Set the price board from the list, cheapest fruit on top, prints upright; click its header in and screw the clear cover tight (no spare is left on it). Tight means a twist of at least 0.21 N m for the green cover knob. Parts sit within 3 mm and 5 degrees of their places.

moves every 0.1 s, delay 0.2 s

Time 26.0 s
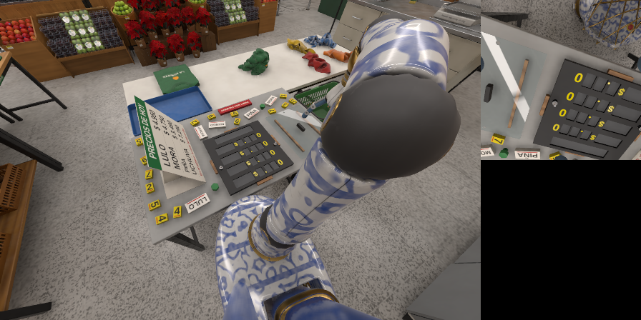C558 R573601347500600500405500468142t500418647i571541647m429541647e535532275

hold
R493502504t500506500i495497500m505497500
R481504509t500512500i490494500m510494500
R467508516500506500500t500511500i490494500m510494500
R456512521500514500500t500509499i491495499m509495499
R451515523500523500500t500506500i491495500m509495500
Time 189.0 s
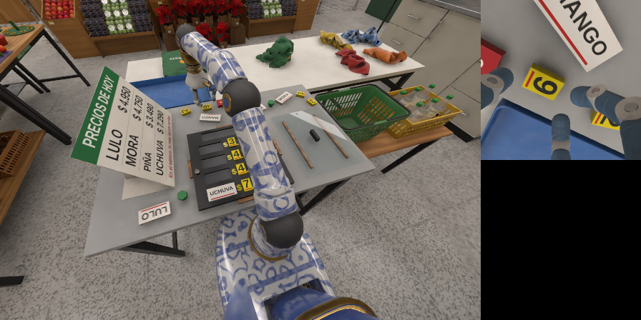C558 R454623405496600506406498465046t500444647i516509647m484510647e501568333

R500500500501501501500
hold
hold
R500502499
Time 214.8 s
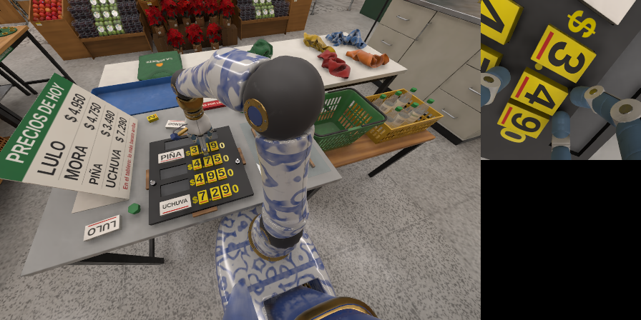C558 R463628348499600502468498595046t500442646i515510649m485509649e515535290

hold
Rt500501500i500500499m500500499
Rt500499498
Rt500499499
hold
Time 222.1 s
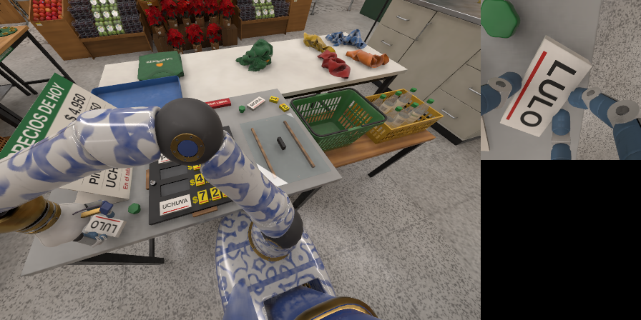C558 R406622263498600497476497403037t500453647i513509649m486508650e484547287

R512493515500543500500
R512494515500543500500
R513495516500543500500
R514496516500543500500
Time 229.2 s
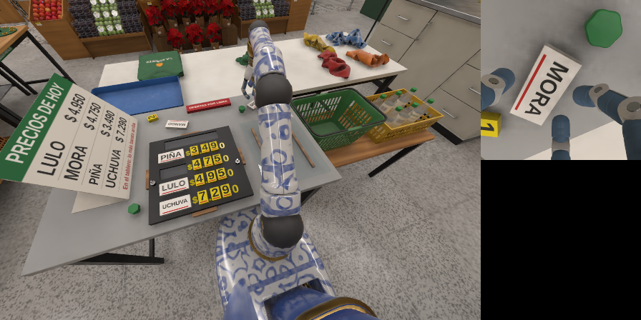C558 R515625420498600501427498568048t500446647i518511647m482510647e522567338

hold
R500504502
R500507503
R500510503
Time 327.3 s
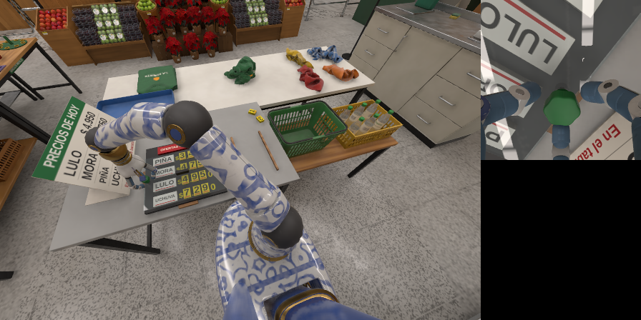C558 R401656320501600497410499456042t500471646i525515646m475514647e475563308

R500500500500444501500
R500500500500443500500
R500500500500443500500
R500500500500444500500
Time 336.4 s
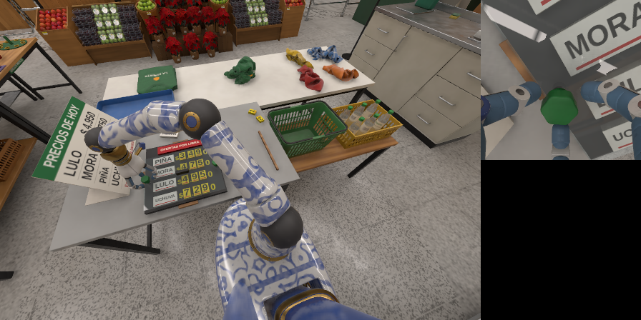C558 R401657320501600498575497434042t500471646i525515647m475514647e478570319

R500500500500508500500t500504500i497498500m502499500
R500499500500514500500t500505498i493496497m507496497
R500499500500529500500t500502500i498499500m502499500
R501499500501544500500t500503501i497498501m503498501
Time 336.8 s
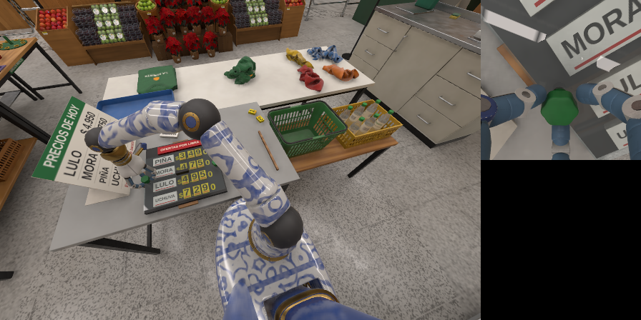C558 R401657320501600497569497428032t500476646i521512647m479512647e478570318

R501500500501552500500t500498501i498499501m498501501
R501500500501553499500t500501499i499500499m501498499
R500500500500553499500t500508496i491495495m510493495
R500500500500553499500t500516493i484491491m519488490
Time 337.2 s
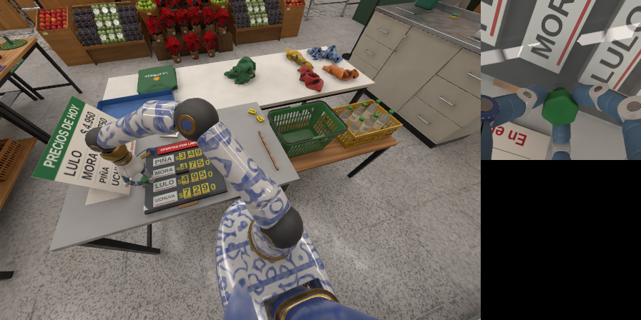C558 R401657320501600498512498401029t500476647i518510647m480512647e477567315

R500499500501554500500t500518492i481489489m522486487
R500499500501553499500e497496491
R500499501501553499500
R501499501501553499500
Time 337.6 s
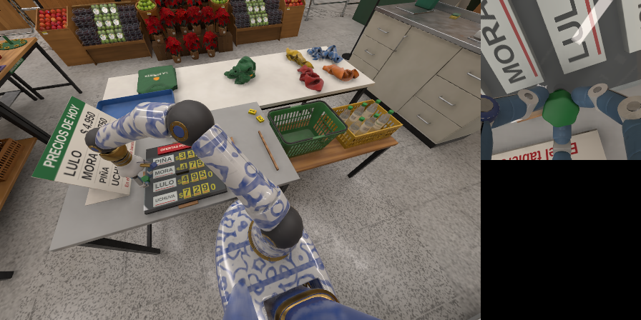C558 R401657320501600498439499421025t500479646i517509645m482512646e476564310

R501498501501553499500i481490489
R501499501501553499500m520485488
R501499501501553500500
R501498501501553500500
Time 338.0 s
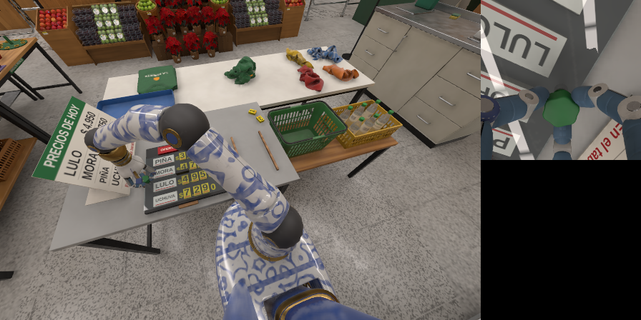C558 R401657320502600498401501486025t500480646i517509645m482512646e474563306

R502498501500553499500
R502498501500554499500
R502498501501554499500
R502498501501553499500
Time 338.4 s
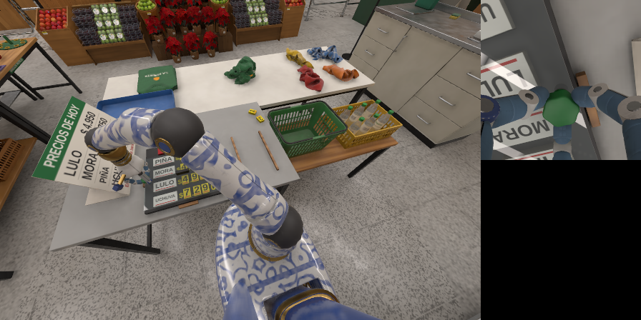C558 R401657320501600497420503560025t500480646i517509645m483512646e472562301

R502498501501553499500
R503498501501553499500
R503498500500553499500i480492490m519485488
R503498500500553499500
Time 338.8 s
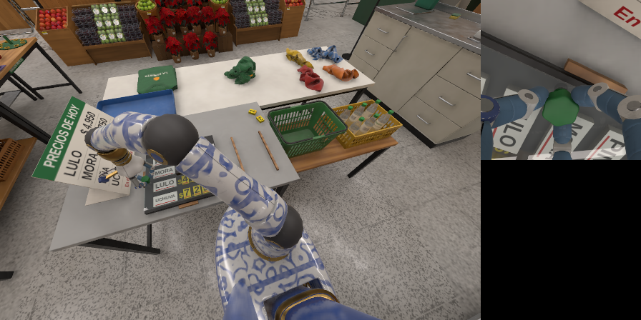C558 R400657320501600497486503599025t500479646i518509645m483512646e470562296

R503498500500553498500
R503498500501553498500
R503498500501553498500
R503498499501553499500
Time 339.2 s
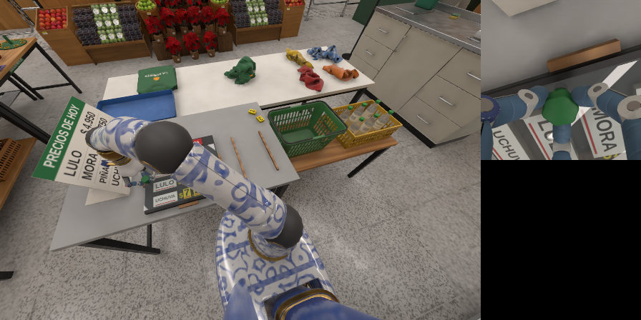C558 R400657321501600497559502580025t500479646i517509645m483511646e468562291

R502498499500553499500
R502498499500550499500
R502498499500532499500
hold
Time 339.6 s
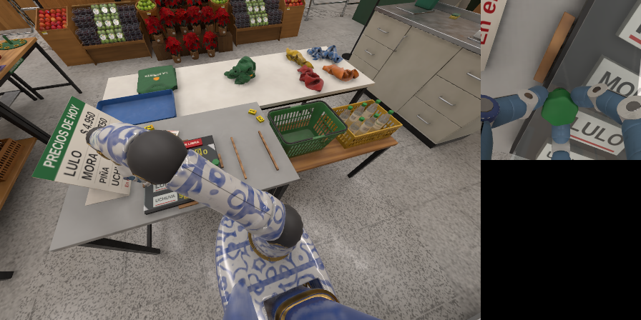C558 R400657321501600497599500516025t500479646i516509645m482510646e466562286

hold
Ri483492491
Rt500513494i487494494m516490491
R502498498500498500500t500504498i495498498m506496497
R502498498500495500500t500499500i501500500m499500500
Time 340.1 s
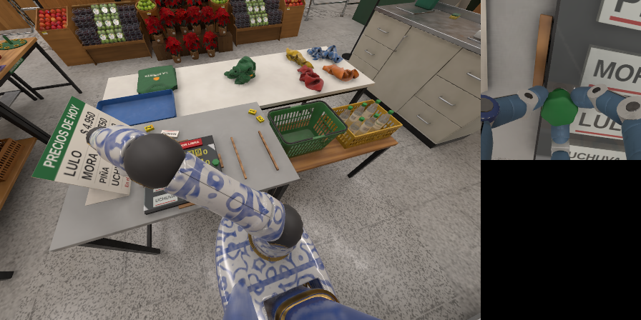C558 R401657321501600497600499497025t500479646i516509645m481510646e466563285

R501498498500489500500t500499500i501501500m499501500
R501499499500480500500t500499500i501501500m498502500
R500500500500464500500t500499500i501501500m498502500
R500500500500450500500t500495500i505503500m495503500
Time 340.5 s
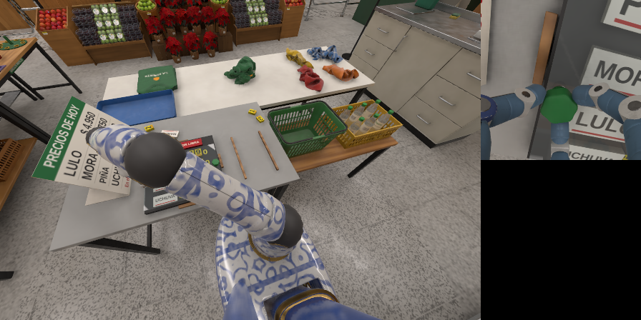C558 R401657320500600497600500507029t500476646i519510646m480510646e466562285

R500500500499444501500t500495500
R501500500499444501500t500497500i505503500m497502500
R501500500500444501500
R500500500500443501500
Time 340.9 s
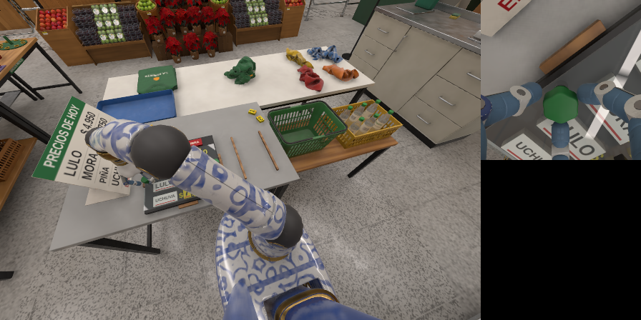C558 R401657321501600497570501571039t500471647i523513646m476513646e467562289

R500499500499443501500
R500499501499444501500
R500500500500444501500
R500500500500443501500
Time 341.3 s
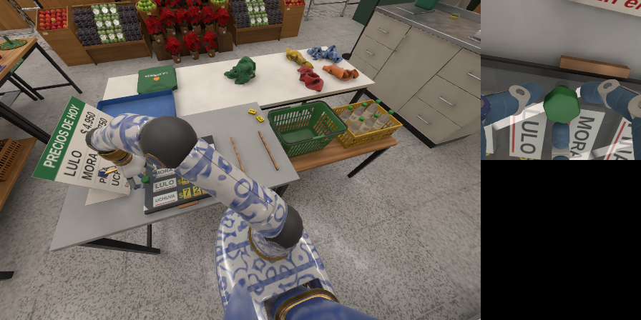C558 R401657320501600498495502600041t500471647i525514646m475514646e470561294

R500500500499443501500
R500500500499444501500
R500500500499444501500
R501500500500443501500
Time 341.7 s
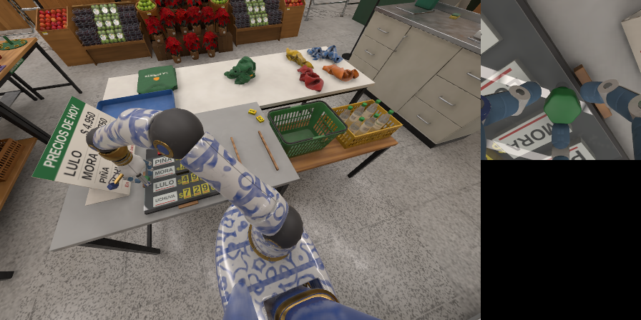C558 R401657320500600497423502563041t500471647i525514646m475514646e472561299

R501500500500443501500
R500500500500444501500
R500500500500444501500
R500500500500443501500
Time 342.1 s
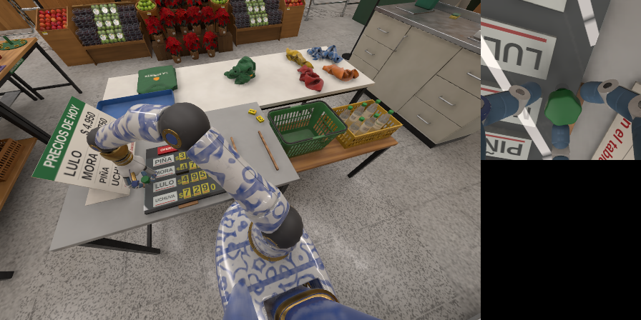C558 R401657320500600497401499485041t500471647i525514646m475514646e474562305

R500500500499443500500
R500500500499444500500
R500500500500444501500
R500500500500444501500
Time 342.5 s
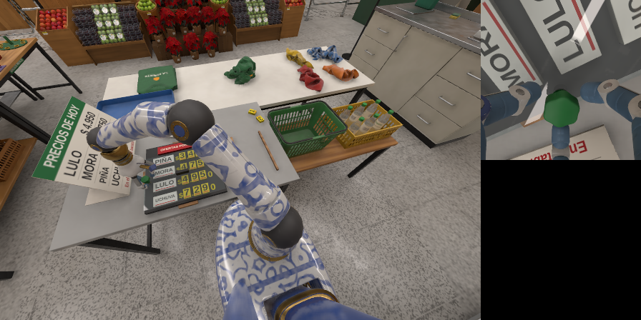C558 R401657320501600496444497417041t500471647i525514646m475514646e476565310

R500500500500443501500
R500500500500443501500
R501500500500444501500
R500500500499448501500
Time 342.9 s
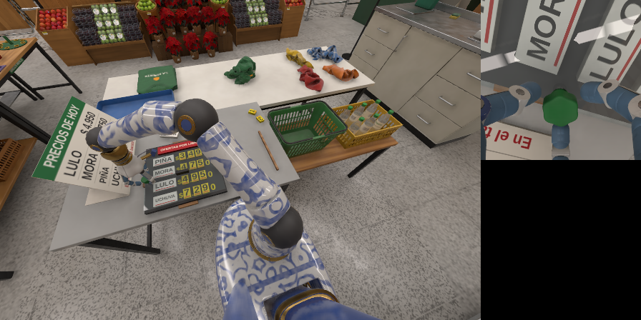C558 R401657320501600497524496403041t500471647i525514646m475514646e477568315

R500500500499466501500
Re502504505
hold
hold
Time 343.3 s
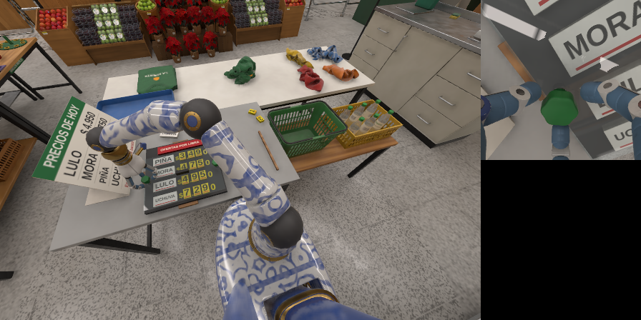C558 R401657321501600496575497434041t500471647i525514646m475514646e478570319

R500500500500502500500t500503500i499499500m502499500
R500500500500504500500t500508500i494496500m507496500
R500500500500508500500t500504500i498499500m502499500
R500499500500514499500t500505498i493496498m507496497
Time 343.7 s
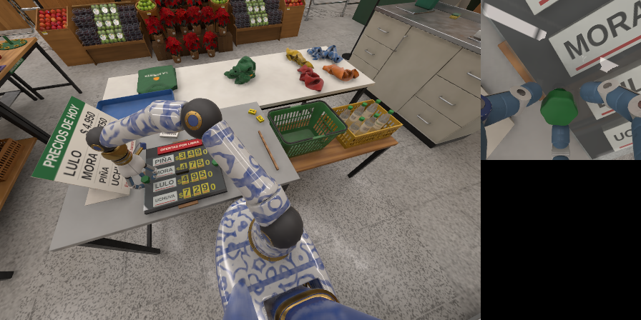C558 R401657321501600496574497433039t500473647i524514646m476514647e479571320

R500499499501529499500t500502500i499500500m502499500
R500500500501544499500t500504501i497499501m503498501
R501500500500552499500t500498501i498499501m498501501
R501500500500553499500i497498501
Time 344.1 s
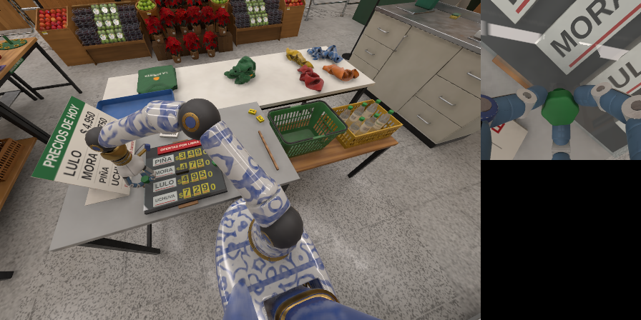C558 R401657320501600497549497413029t500478646i520511646m481511646e478570318

R501500500500553499500t500506498i497498498m505497498
R500499500500553498500t500514495i489495494m514490493
R500499500500553498500t500519492i481490489m522486488
R500499500501553499500t500519491i480488488m523485487
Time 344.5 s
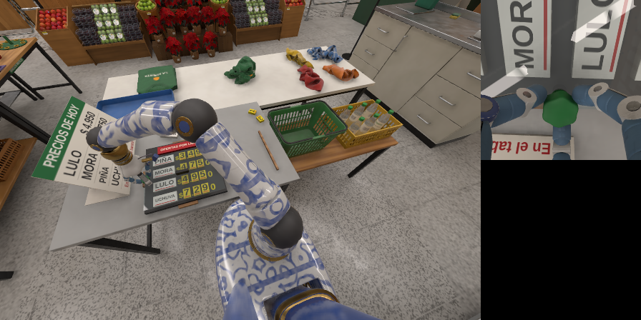C558 R401657320501600496474496404028t500478647i518510646m480513647e477566314

R500499500501553499500
R500499500500553499500
R500499501500554499500
R501499501500554498500i480490489
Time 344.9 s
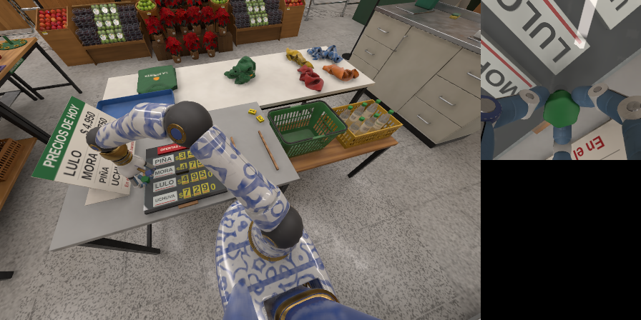C558 R401657320501600496413499450025t500480647i517509646m482512646e475564308

R501498501500553498500
R501498501501553498500
R501499501501553499500
R501499501501553499500
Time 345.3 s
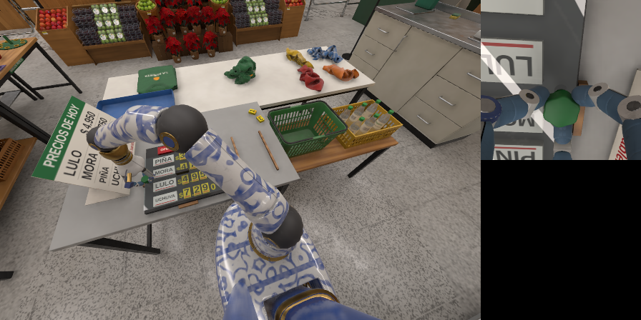C558 R401657320501600496403502526025t500480647i518509646m482512646e473563304

R502498501500553499500
R502498501500553498500
R502498501500553498500
R502498501500553498500
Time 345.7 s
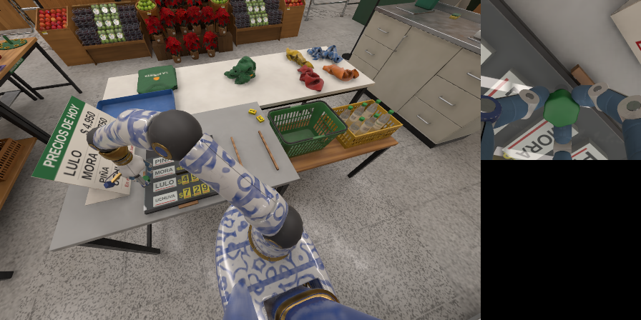C558 R401657320500600496449503586025t500480647i518509646m483512646e472561298

R502498501500553498500
R502498500501553498500
R503498500501553498500i479491489m521486488
R503498500500553498500
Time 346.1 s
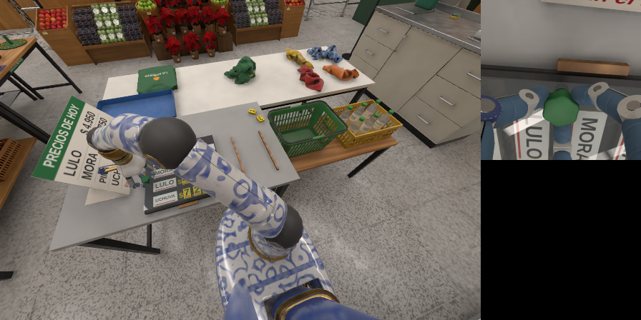C558 R400657320500600496525504597025t500479647i518509646m483512646e470561294

R503498500500553498500
R503499500500553498500
R503499500500553498500
R502498499500550498500
